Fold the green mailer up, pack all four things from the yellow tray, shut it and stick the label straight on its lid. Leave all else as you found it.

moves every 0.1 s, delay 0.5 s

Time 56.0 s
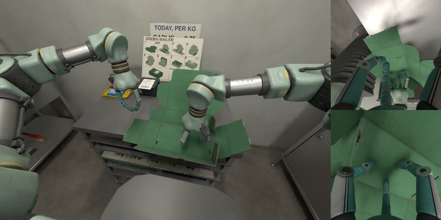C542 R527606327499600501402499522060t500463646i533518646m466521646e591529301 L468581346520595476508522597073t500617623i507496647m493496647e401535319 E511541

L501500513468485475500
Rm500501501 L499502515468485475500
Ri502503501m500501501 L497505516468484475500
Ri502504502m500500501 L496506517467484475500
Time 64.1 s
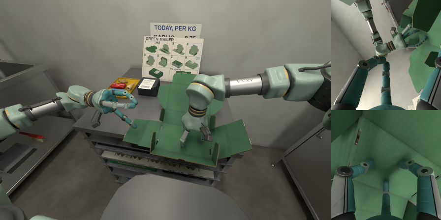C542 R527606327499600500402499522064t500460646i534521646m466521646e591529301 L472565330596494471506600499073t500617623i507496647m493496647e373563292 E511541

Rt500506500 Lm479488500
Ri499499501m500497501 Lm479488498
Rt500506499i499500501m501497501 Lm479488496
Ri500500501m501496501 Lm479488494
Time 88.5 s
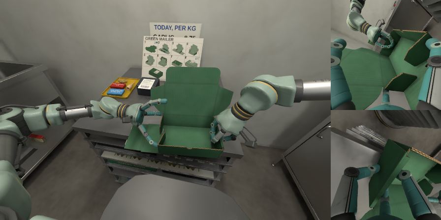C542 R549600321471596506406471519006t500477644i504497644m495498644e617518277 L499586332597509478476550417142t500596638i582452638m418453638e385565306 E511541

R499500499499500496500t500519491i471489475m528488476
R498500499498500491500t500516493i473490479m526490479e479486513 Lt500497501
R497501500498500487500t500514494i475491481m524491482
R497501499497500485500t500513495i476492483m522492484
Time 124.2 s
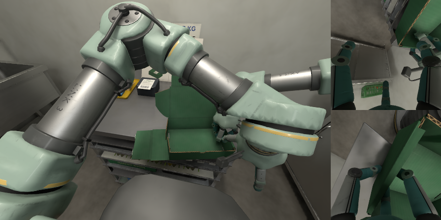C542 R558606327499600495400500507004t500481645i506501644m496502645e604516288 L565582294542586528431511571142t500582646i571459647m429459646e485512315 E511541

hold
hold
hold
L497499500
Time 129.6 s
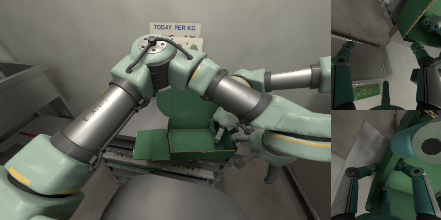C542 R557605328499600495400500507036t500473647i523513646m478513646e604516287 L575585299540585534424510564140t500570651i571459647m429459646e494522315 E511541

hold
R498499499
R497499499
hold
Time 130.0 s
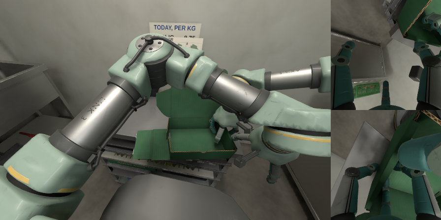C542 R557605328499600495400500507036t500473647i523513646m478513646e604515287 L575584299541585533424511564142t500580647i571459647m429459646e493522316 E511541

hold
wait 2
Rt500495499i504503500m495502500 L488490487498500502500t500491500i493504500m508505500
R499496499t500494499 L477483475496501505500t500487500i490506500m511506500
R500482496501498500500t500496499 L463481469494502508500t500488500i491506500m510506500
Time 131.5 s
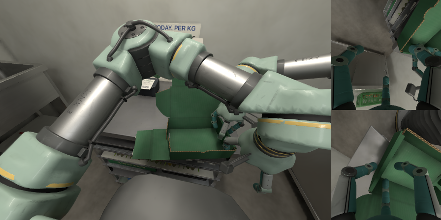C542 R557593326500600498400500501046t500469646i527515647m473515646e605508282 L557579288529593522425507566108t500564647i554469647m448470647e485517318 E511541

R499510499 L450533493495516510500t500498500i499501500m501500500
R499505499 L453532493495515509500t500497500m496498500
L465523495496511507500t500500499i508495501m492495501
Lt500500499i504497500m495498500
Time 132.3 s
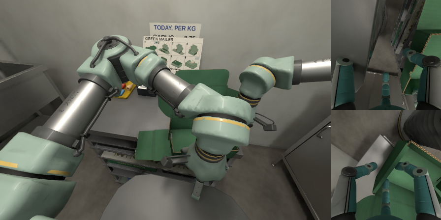C542 R564594324500600500400500498046t500469646i527516646m473515646e610509278 L523594283504600502444500583080t500552647i541477647m460477647e469526327 E511541

R498495499 L499499499
R497488500
R497482501
R500479501
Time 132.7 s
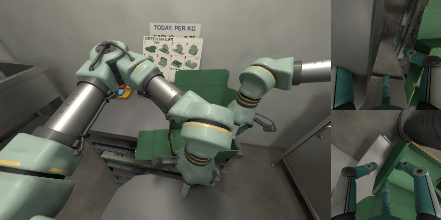C542 R564594324500600500400500498046t500469646i527516646m473515646e610509278 L518597282500600500448500586087t500552646i544474647m456474647e466528328 E511541

R504483501
R508493501
R508503501
R506510501
R502513500
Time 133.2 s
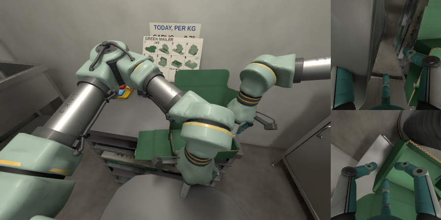C542 R563592324500600500400500498046t500469646i527516646m473515646e609507278 L518597282500600500448500585086t500551647i544474647m456474647e466528328 E511541

R501517500m500500501
R501519500
Ri499500502
hold
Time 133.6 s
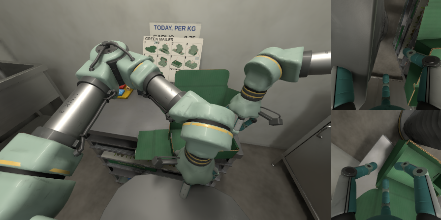C542 R565589325500600500400500498046t500469646i527516646m473515646e610506276 L518597282500600500448500586086t500551647i544474647m456474647e466528328 E511541

Ri498501503m499502503
hold
Rm498503503
Ri497502504m498503504
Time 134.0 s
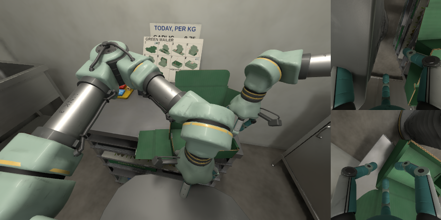C542 R566590326499600501400499498046t500469646i528515645m474514645e612508277 L518597283500600500448500586086t500551647i544474647m456474647e467528329 E511541

Rm497504504
R503515498t500494501i502506504m491507504
R502505499499502498500t500493500i504508503m489509503
R499494499500504498500i505508503m488510503 L501499502
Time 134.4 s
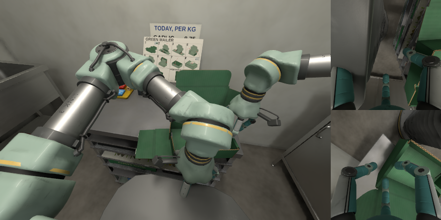C542 R566590327498600501400498498046t500469646i529514645m474514645e612508278 L518597283500600500448500586086t500551647i544474647m456474647e467528329 E511541

R491485500500506498500i507508503m487509503 L500499507
R480479500500507499500i507507502m486507502 L500499512
R469479499500507499500i502499499m498499499e478485508 L498499516
R463486499500507499500i500497498m504496498e474488513 L498498518
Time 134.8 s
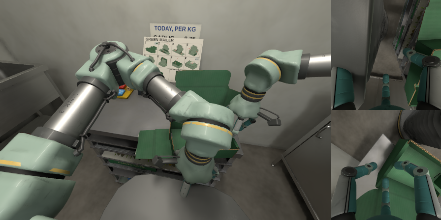C542 R566590327498600500400498498046t500468646i528515646m474514646e612508278 L518597283500600500448500586086t500551647i544474647m456474647e467528329 E511541

R460492500500507500500i499496498m506495498 L496498517501502500500
R460495501501507500500 L494499516501505500500
R460496501500507500500 L492499515500507500500
R462497500500506500500 L491499515500508500500
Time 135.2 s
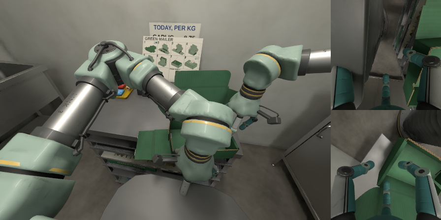C542 R563587326499600500400499503066t500462646i534523649m463524649e609506276 L518597284500600500448500585086t500551647i544474647m456474647e465528328 E511541

R471497500 L490499515500509500500t500500499
L489499514500509500500
R493499499 L490499514500509500500
L491499513500508500500
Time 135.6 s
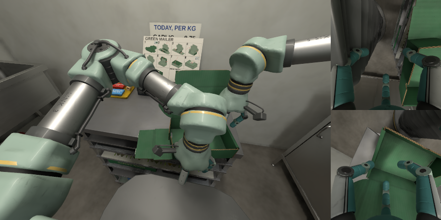C542 R552583326500600500401500511061t500462646i533519647m466520647e601502281 L517597290500600500450500586086t500551647i544474647m456474647e461527329 E511541

L493499509
Lt500501501
hold
L499499500
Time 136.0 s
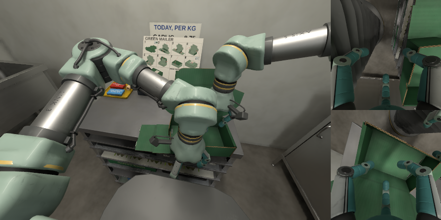C542 R542583326500600500401500516060t500462646i533519647m467519647e594501285 L515597295500600500458500591086t500551646i544474647m456474647e455527329 E511541

hold
hold
hold
hold
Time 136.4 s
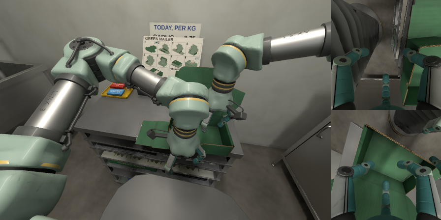C542 R542583326500600500401500516060t500462646i533519647m467519647e594501285 L512597299500600500464500593086t500551646i544474647m456474647e451526329 E511541

R500499499 L500500499
L501500499t500500499
hold
hold
R500498499
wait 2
R500509500 L478494501495496492500t500500501e455508501
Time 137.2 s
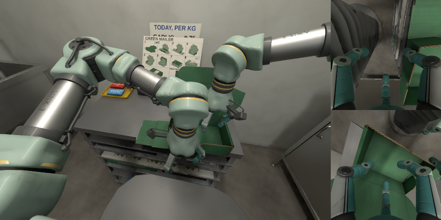C542 R542583326500600500401500516060t500462646i533519647m467519647e594501285 L512597299500600500465500593087t500552647i544474647m456474647e451526329 E511541

R499520502 L457488504490491484500
R498529503 L440483510485487477500
R496531504500499500500 L435480516484485475500
R497531503 L434479520483484474500
R499531502501499500500 L436479521483484474500
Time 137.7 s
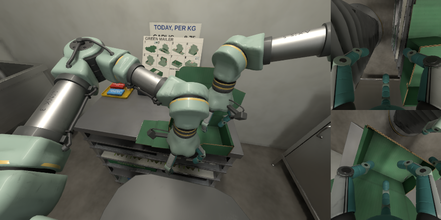C542 R542583326500600500401500516060t500462646i533519647m467519647e594501285 L512597299500600500465500593087t500552646i544474647m456474647e451526329 E511541

R501532502501499500500 L439483520482483473500
R501531502 L444488517481481472500
R501527502500499500500 L458501510479476470500
R501522501 L475513501478471468500
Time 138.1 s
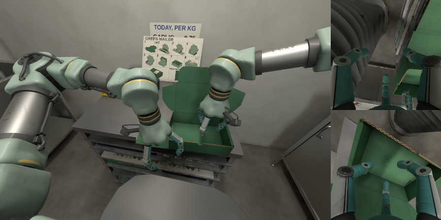C542 R542592328500600499401500516060t500462646i533519647m467519647e594505288 L496592302524596486455524586087t500552647i544474647m456474647e419534326 E511541

R501519499 L491525493476468467500
R501516498 L501531488476468468500
R501512498 L504530487478471472500
R502512498 L505527490482475477500
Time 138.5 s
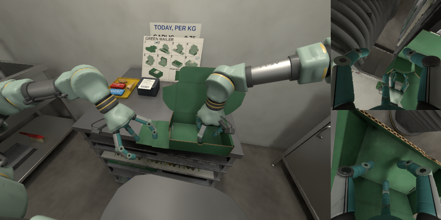C542 R542602329500600500401500515060t500462646i533519647m467519647e594511292 L478587308555579475452555569087t500552647i544474647m456474647e382548305 E511541

Ri499501500m501501500 L505524492484478480500
Rt500505499i493497499m507497499 L505523493485480482500
Rt500510498i487494497m513494497 L505522492486481484500
Rt500515497i480490495m520490495 L505521492487482485500
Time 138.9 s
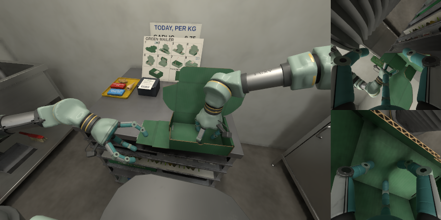C542 R542607330500600500401499514060t500462646i533518646m467518646e594515295 L476593306586547481461585535087t500552647i544474647m456474647e367557282 E511541

Rt500516497i482490495m518490495 L505520491487483485500
Rt500509499i496498499m504497499 L505521492487483483500e503530494
Rt500494503i516509505m484509505 L506525492485480481500
Rt500486505 L506530495484478480500
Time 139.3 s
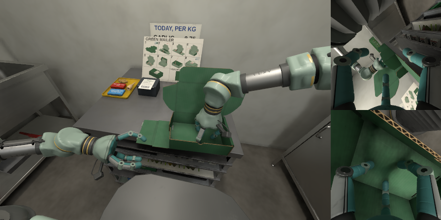C542 R542607330500600500401500514059t500462646i533518645m468518645e594515295 L478600304597523497478597510087t500552647i544474647m456474647e363561274 E511541

Rt500483506i517510505m482510505 L506534504488482485500
Rt500483505i516510504m484510504 L506535515
Rt500483505i515509504m485510504 L506526525497495497500
Rt500482504i514509504m486509504 L507515529
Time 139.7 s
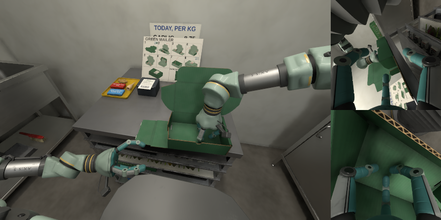C542 R542608330502600500401502515026t500475642i516509641m484509641e593515296 L479606301599506513495600493087t500552647i544474647m456474647e363568272 E511541

Rt500481504i513508504m487508504 L505506523
Rt500481503i512508503m488507503 L503501514
hold
Ri511507503m489506502
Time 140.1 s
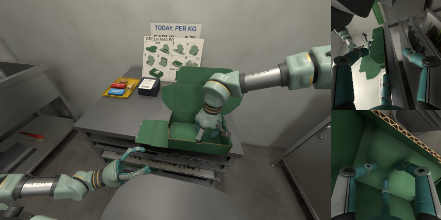C542 R542607330501600501401501514048t500469645i528516644m472516645e594515296 L481617304595493530513597481087t500552647i544474647m456474647e367583270 E511541

Ri510506502
Ri509506502m491504501
Rt500491501i508505502m493504501
Ri507505502m494503501
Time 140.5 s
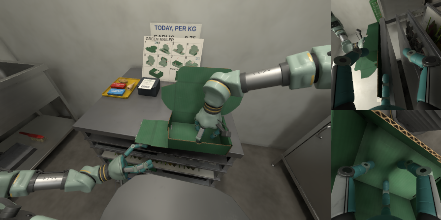C542 R542606330500600501401500514061t500461647i533519646m467520647e594515295 L482619311595493531514597480087t500552647i544474647m456474647e370587273 E511541

Rt500492501m495502501 L502499500
Rt500493501i506504502m496501501
Rt500494501i505504502m497501501
Rt500495500m498500501 L502499499
Ri504503502
Rt500496500m499499501
Rt500499500i503503502m500499501
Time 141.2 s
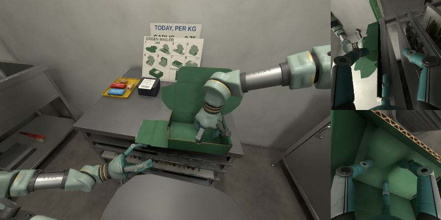C542 R542606330500600501401500514068t500458647i535520647m463522647e594515295 L482619311595493531514597480087t500552647i544474647m456474647e370587273 E511541

Rt500500501i503502502m501498501 L498492500
Rt500501501i502502502 L494478501
Rt500502501m502497501 L493464503502502501500
Rt500503501i501501502m503497501 L496456506503506501500
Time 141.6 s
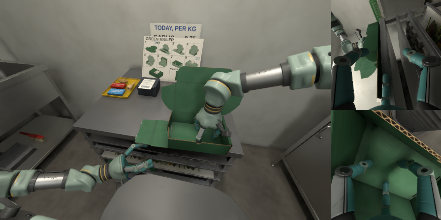C542 R542606330499600501401499514068t500457647i536520647m463522647e594515295 L483619311595493531514597480087t500552647i544474647m456474647e370588273 E511541

Rm504496501 L501453509506512502500
Rt500504500i500501502 L505455511509518503500
Rt500505499i500500501m505495500 L510459515511521504500
Rt500506499i499500501m506494499 L516464521512523505500m500497500
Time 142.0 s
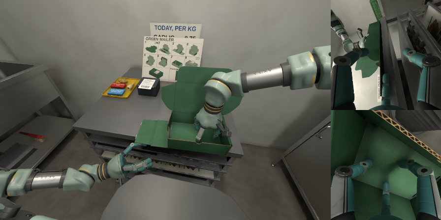C542 R542606330499600500401499514068t500457647i535521647m463522647e594515295 L481616311595493531514597480087t500552647i544474647m456474647e369586273 E511541

Rt500506499 L521469527511523505500
Rt500505499i498500501m507494499 L527474531510521505500m499497500
Rt500505499i497499501 L531479533508517505500m499497500
Rm505496500 L534484533506511504500
